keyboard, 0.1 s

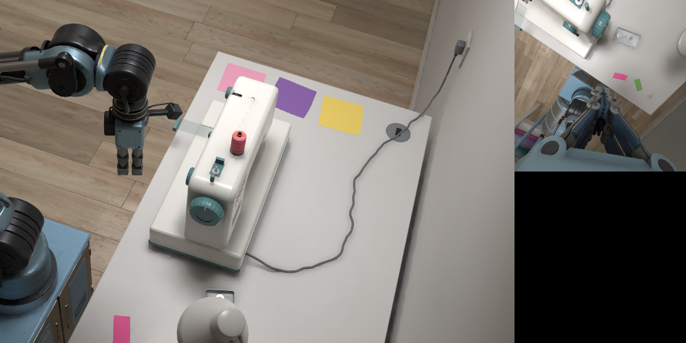R -103 1175 935, 0 100 -1, 8 -1 -100, 0. Camera 2343, 10 77 62, 99 -13 0

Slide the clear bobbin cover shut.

> f13 w20 q3
